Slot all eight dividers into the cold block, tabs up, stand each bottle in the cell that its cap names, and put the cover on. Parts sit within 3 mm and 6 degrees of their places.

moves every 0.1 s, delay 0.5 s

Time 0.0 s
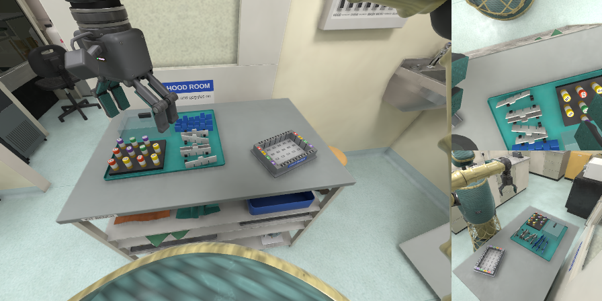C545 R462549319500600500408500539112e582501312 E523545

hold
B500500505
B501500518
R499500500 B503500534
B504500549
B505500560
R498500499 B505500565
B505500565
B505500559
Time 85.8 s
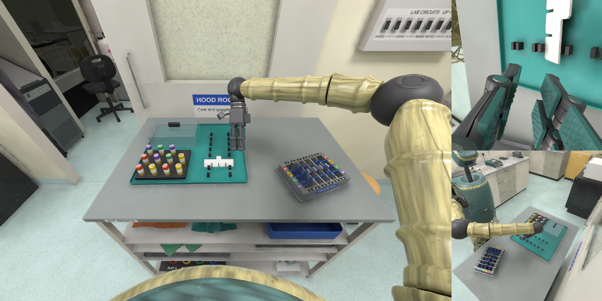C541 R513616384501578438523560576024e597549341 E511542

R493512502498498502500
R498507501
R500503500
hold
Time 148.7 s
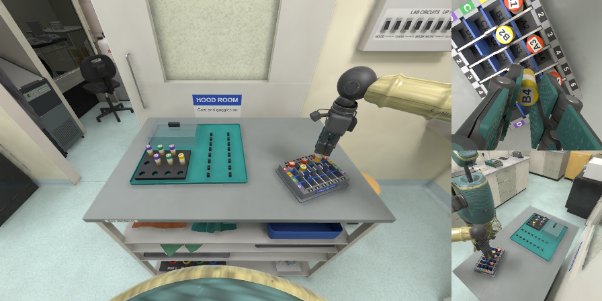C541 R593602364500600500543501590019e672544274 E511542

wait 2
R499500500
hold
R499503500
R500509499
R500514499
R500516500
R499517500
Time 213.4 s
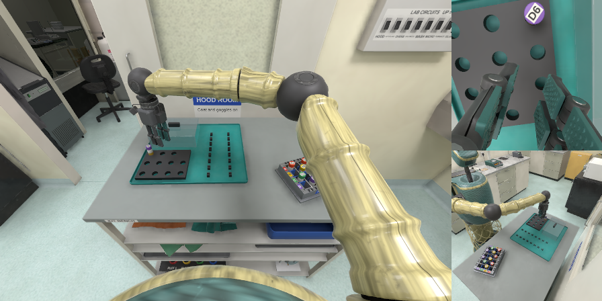C541 R431610389500600499543501590030e540547345 E511542

R500502501501500500500
hold
hold
hold
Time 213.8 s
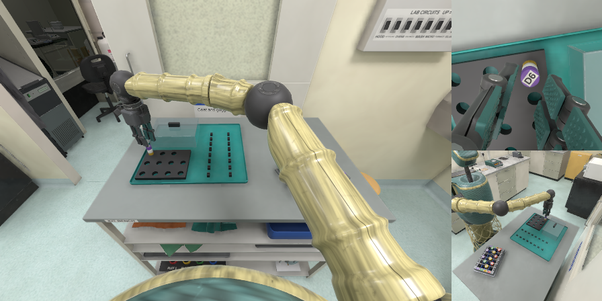C541 R418614392500600499543501590030e528551343 E511542

hold
hold
R501500500
hold
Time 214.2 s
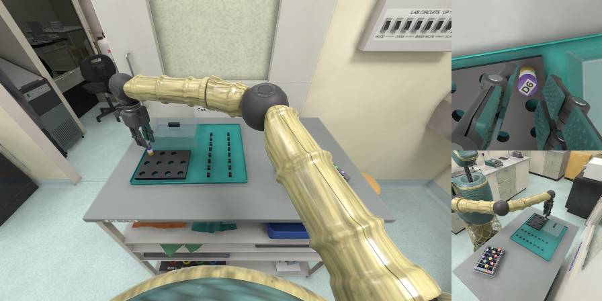C541 R418615392500600500543500590030e527551343 E511542

R501500500
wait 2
R500504500
R500509500
R499512500
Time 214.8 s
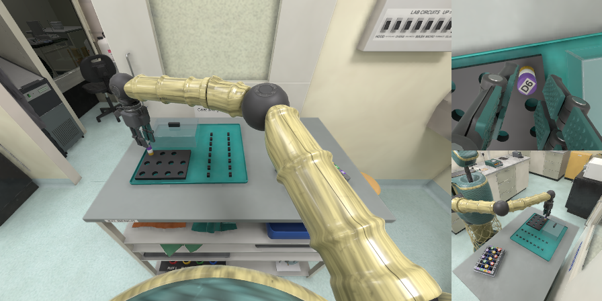C541 R418615392500600500543500590030e528551343 E511542

R499512500
R500509500
R501506500
hold
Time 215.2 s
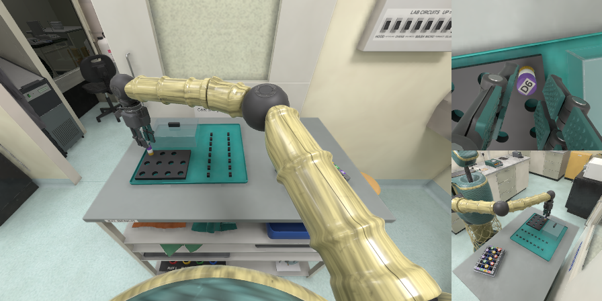C541 R418617392500600500543500590030e528552344 E511542

hold
hold
R500500500500500500487
hold
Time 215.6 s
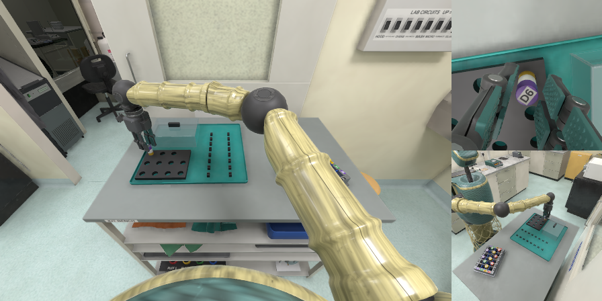C541 R418621392500600500543500590030e528554344 E511542

hold
hold
hold
R500500500500500500497
R500500500500500500497
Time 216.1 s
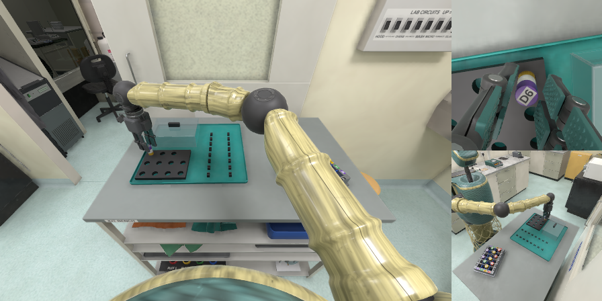C541 R418621392500600500543500590022e528554344 E511542

R500500500500500500497
R500500500500500500497
R500500500500500500497
R500500500500500500497
R500500500500500500497
R500500500500500500497
R500500500500500500497
R500495500500500500497
R500488500
R507480498
R520476496
R535477493
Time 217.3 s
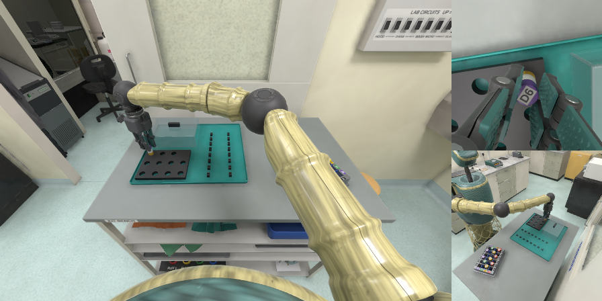C541 R418621392500600500543500590019e527555344 E511542

R545483491
R550489490
R552493490e556494502
R553494490e556496500
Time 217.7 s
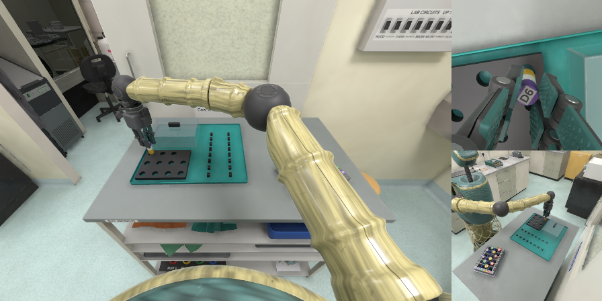C541 R422614392500600500543500590019e532550344 E511542

R553495490
R552495490
R552495490
R553495490
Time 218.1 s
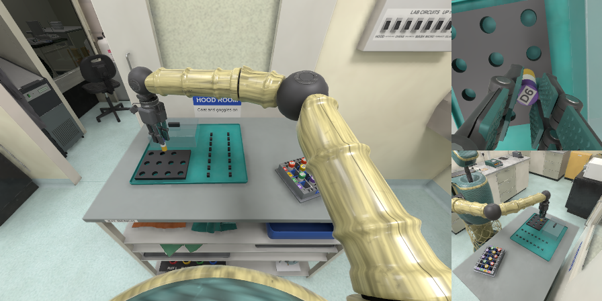C541 R443608388500600501543499590019e555544346 E511542

R553496490
R552496490
R552496490e550500484
R553496490e550502482
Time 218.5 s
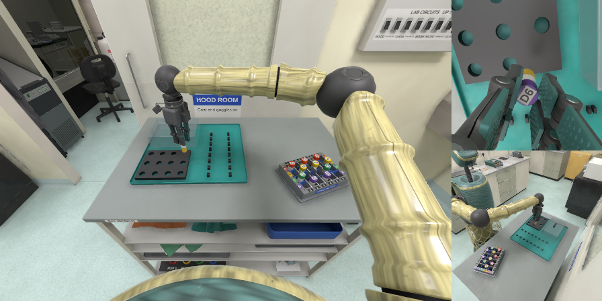C541 R466606383500600501543500590019e579542343 E511542

R553496490e548501480
R552495490e546500478
R552495490e546501476
R553495490e545502474
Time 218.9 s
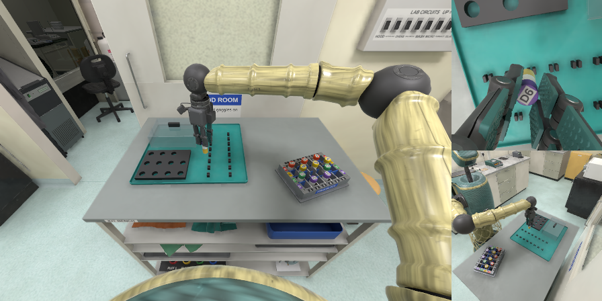C541 R488604379500600500543500590019e601540337 E511542

R553496490e544502472
R552496490e543503470
R552496490e541505469
R552496490500500499500
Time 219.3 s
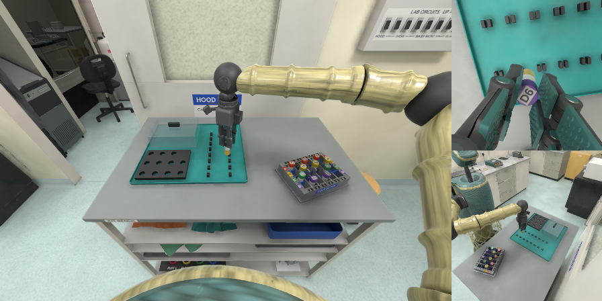C541 R511602374500600500543500590019e622541327 E511542

R552495490
R552495490
R552495490e534508464
R551496490e532510464
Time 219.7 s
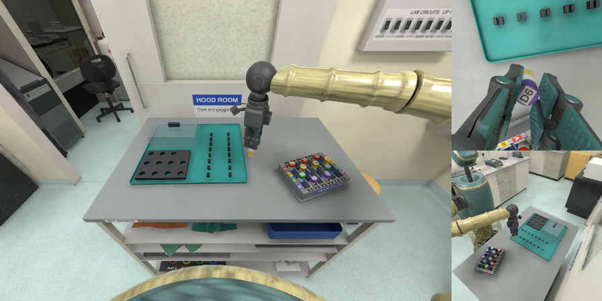C541 R534600370499600500543500590019e641542314 E511542

R551496491e529508463
R552495490e527508462
R551496490
R552497491
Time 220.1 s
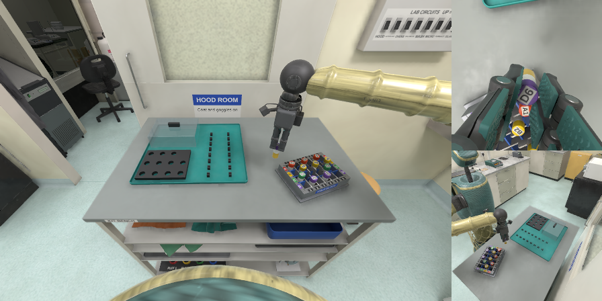C541 R557598365500600501543500590019e657545298 E511542

R552498491
R550500490
R547503491e517513466
R540508492e514516472
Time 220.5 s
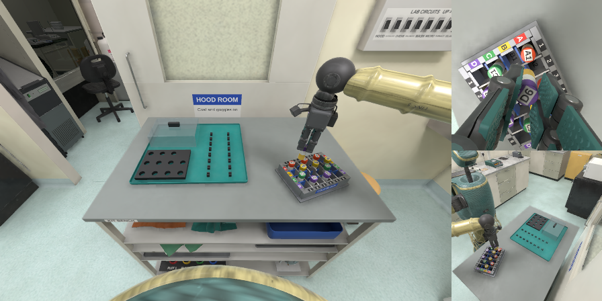C541 R580596361499600500543500590019e670548281 E511542

R529512495
R518512497
R508510498
R502507499
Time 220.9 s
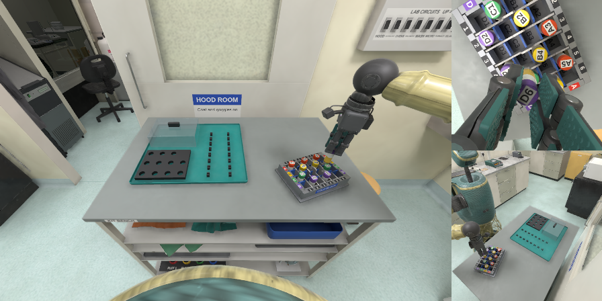C541 R602596357499600500543500590019e678553265 E511542

hold
hold
hold
hold
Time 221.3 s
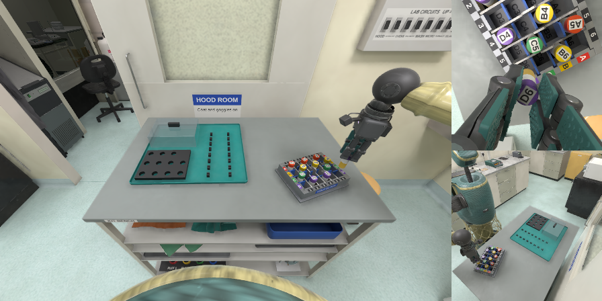C541 R612602355500600500543500590019e681557258 E511542

hold
R498500500
hold
R498499500
R499499500
hold
R500501500
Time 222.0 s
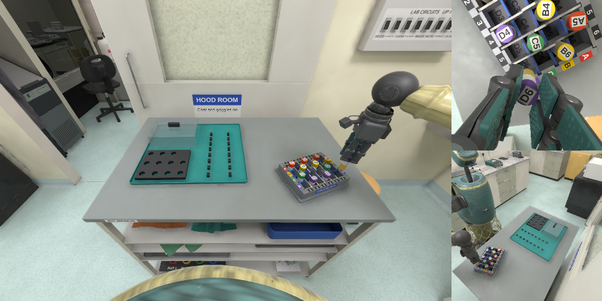C541 R612603355500600500543500590019e681558258 E511542

R500505499
R499511499500500501500
R499515499
R500517500
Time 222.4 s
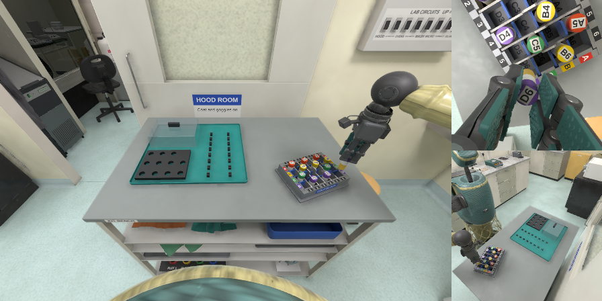C541 R611603355500600500543500590019e681557258 E511542

R500517500
R499517500
R499517500
R499516500
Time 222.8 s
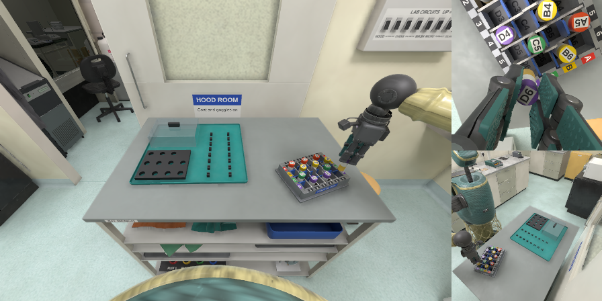C541 R612606355499600500543500590019e682559258 E511542

R499513500
R499509500
hold
R500501499
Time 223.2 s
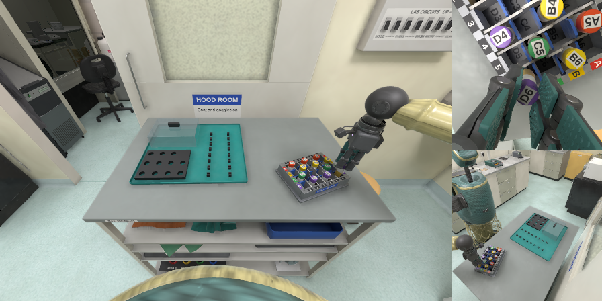C541 R612614355499600500543500590019e682561257 E511542

hold
hold
R499499500500500500510
hold
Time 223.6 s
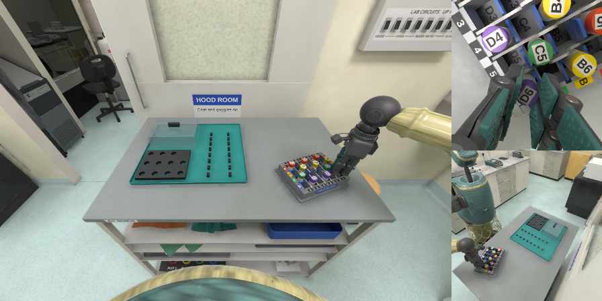C541 R611619355499600500543500590019e682562257 E511542

hold
hold
R499499500
R499492500
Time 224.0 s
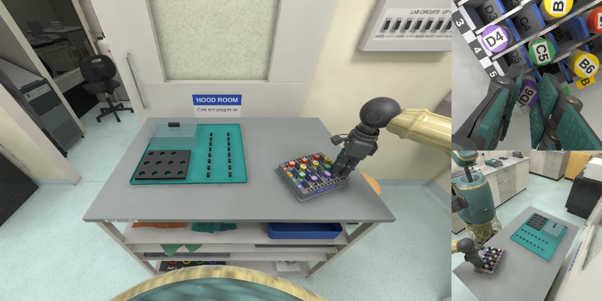C541 R612619355499600500543500590019e682562257 E511542

R497484501
R483481507500499500500e495493514
R468482514500498500500e489491529
R457486518500497500500e484488538
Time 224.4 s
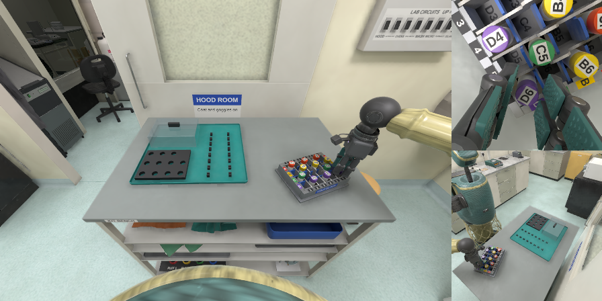C541 R612619355499600500543500590029e682562257 E511542

R453490519500496500500e481487541
R452493520500496500500e478490544
R451495521500497500500e476492544
R451497520500497500500
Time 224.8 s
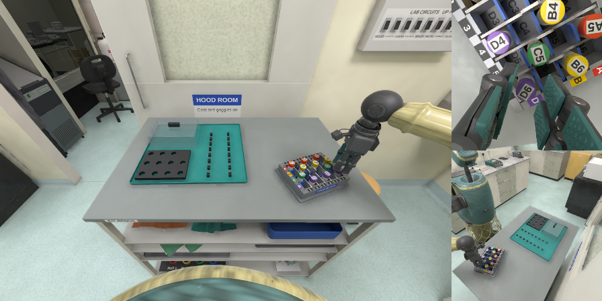C541 R607612357499600500542500591029e679559264 E511542

R452498520501496500500
R452497520501496500500
R452497520500496500500e469495539
R451498519500496500500
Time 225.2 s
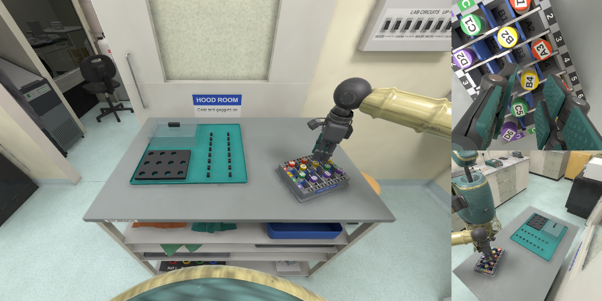C541 R586609365499600500537500593029e670554283 E511542

R451498520500496501500
R452496520501496501500
R452497520501497500500e463497533
R451497520501497500500
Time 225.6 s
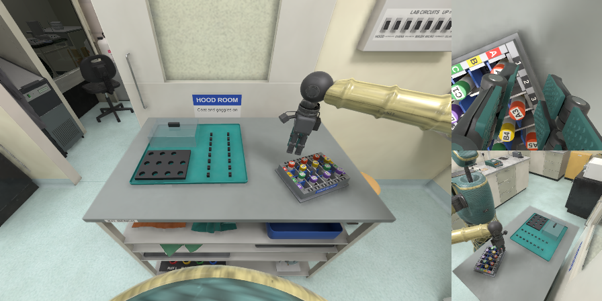C541 R565607375500600500532500595029e657550301 E511542

R451498520501496500500
R452497520501496500500
R452497520500496500500
R452498520500496501500e455502526
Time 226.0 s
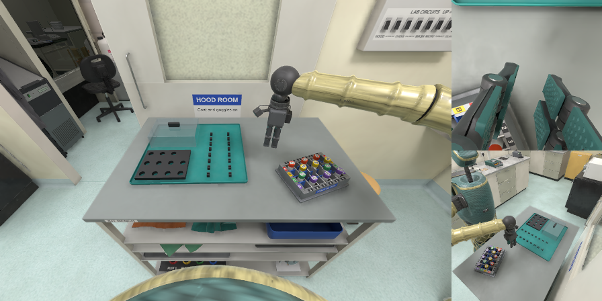C541 R544606383499600500526500597029e640548317 E511542

R451498520501496501500e456503523
R451498520501497500500e454501521
R451497520501497500500
R451497521501496500500
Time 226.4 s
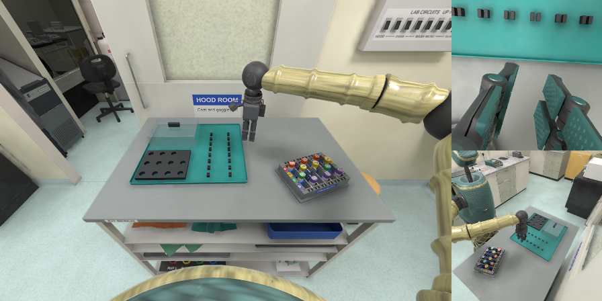C541 R523605393500600500521500598029e621546330 E511542

R452497521501496500500
R452497520501496500500
R452498520501496500500
R453498520501496501500
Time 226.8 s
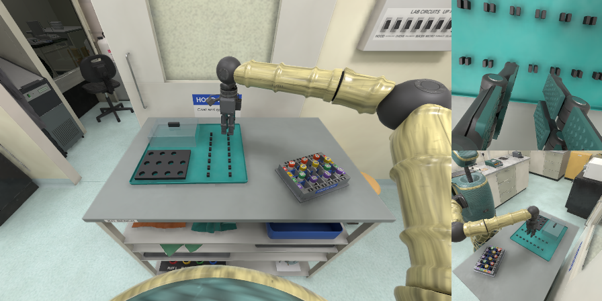C541 R501604401500600499515501599029e600547339 E511542

R453498520501497501500
R452498521501497500500
R451499521501496500500
R454502520501496500500
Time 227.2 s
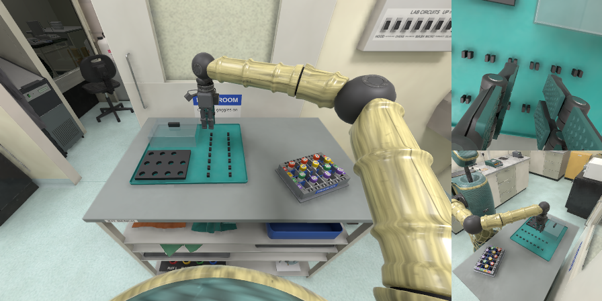C541 R480603411500600499509500600029e577547345 E511542

R459504518501497500500
R467506514501498500500
R475508511501498500500
R486508508
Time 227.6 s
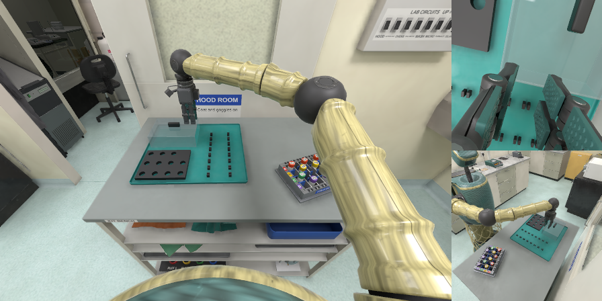C541 R459602420500600499504501600029e550550347 E511542

R494507504
R499504502
hold
hold
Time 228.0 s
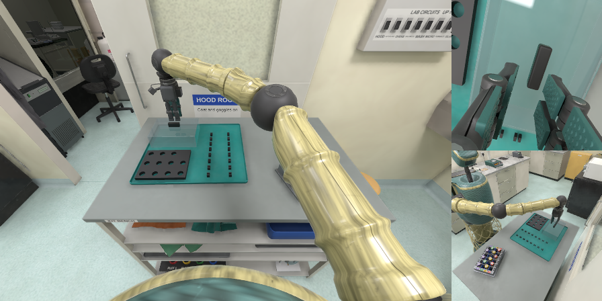C541 R442604426500600499499501600029e527554344 E511542

hold
hold
hold
R501500500
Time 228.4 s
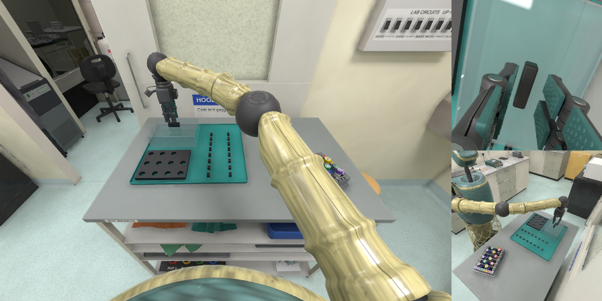C541 R439607428500600499499501600029e523556343 E511542

hold
R501500500
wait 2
R502505499
R503511498
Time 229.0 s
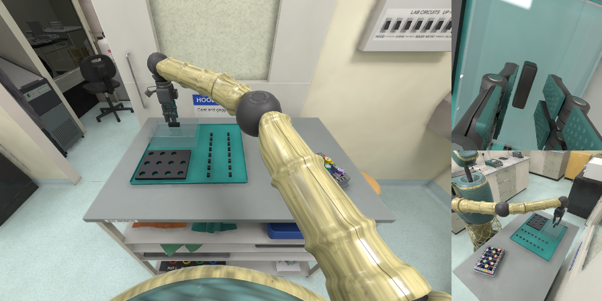C541 R439607428500600500499500600029e524556343 E511542

R502516499
R500517499
R500513500
R500507500
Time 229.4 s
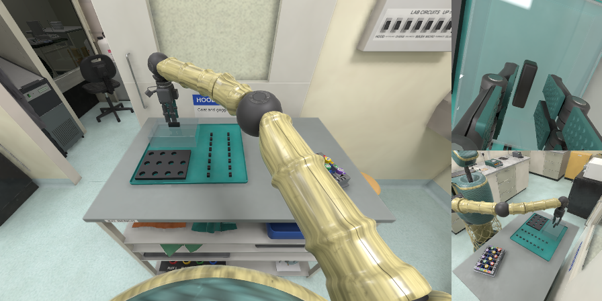C541 R440608428500600500499500600029e525556344 E511542

R501503500
R500501499
hold
hold
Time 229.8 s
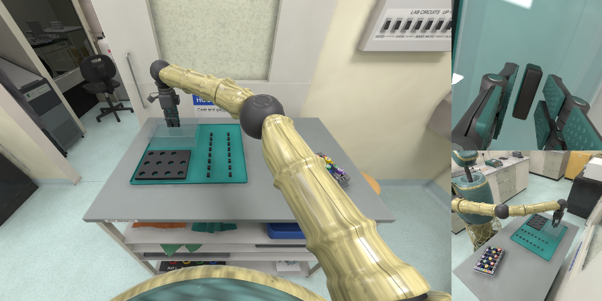C541 R440615428500600500499500600029e527559345 E511542

R500499500500500500471
hold
R500500500
hold
hold
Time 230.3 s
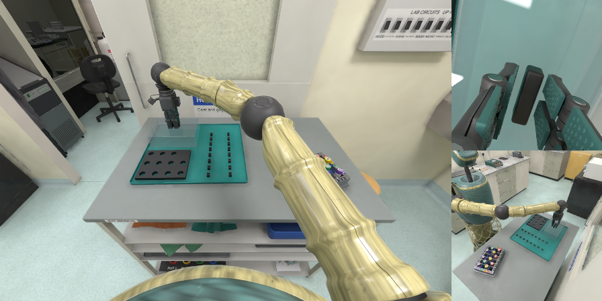C541 R440616428500600500499500600029e527560345 E511542

hold
R500492500
R503483499
R514475493
